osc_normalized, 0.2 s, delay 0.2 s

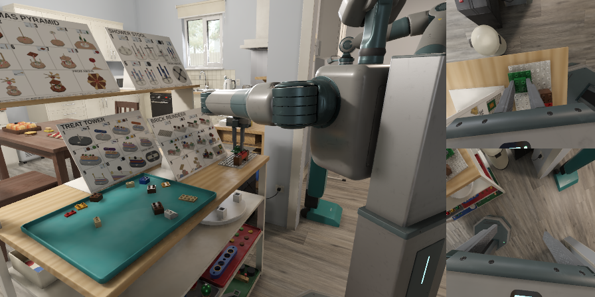R 460 -390 305, 0 0 -100, 0 -100 0, 128. L 738 36 52, 1 0 -100, -80 -60 -1, 31. Base. Camera -431 671 458, 87 -40 -30, -42 -91 -1

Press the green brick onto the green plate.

[0.000, 0.000, 0.000, 0.000, 0.000, 0.000, -1.00, -0.003, 0.003, 0.040, 0.000, 0.000, 0.000, 0.35, 0.000, 0.000, 0.000]
